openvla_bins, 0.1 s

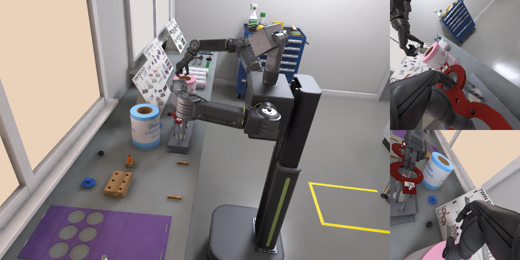R -80 -334 1767, -5 84 54, -83 26 -49, 20, tips 14 16 91, 14 61 91, 5 36 62, -9 33 56, -18 33 50. L -67 -120 1564, -9 83 55, -12 54 -84, 66, tips 13 0 105, 20 -78 105, 6 -78 105, -9 -36 47, -18 -35 43. Base. Camera 1735, 5 -84 -55

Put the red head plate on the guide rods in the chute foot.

128 128 128 128 128 128 65 128 128 128 128 128 128 128 128 128 128 128 128 128 128 128 128 128 128 128 128 128 223 128 128 128 128 128 128 128 128 128 128 128 128 128 128 128 128 128 128
